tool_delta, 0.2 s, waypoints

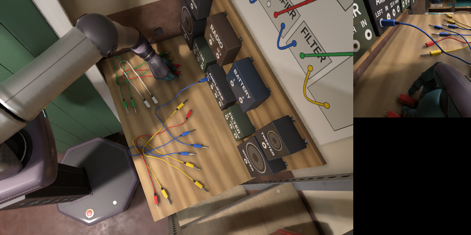R 27 878 492, 61 76 19, 30 0 -95, 12, tips 15 27 124, 15 66 126, 6 43 74, -10 40 66, -22 39 60. Base. Camera 892, 4 95 30, 100 -4 0

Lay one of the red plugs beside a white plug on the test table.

R498500502500500499492t500505500i500495500m500500500r500500500l500500500 B500500500
